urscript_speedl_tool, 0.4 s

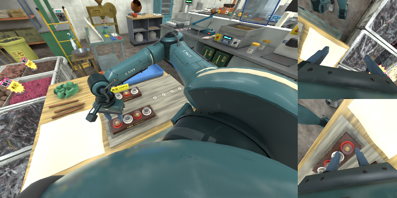R -162 417 258, 1 100 -1, -99 1 11, 47. L -392 264 -50, 0 100 0, -68 0 -73, 110. Base. Head -47 47. Camera 509, 0 73 68, 100 0 0

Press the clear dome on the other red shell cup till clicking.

speedl(in_tool([0.000, 0.001, 0.055, 0.00, 0.00, 0.00]), a=5) # right
rq_move(146) # right
speedl(in_tool([0.000, 0.000, 0.000, 0.00, 0.00, 0.00]), a=5) # left
rq_move(0) # left
set_base([0.000, 0.000, 0.000])
set_head([0.00, 0.00])
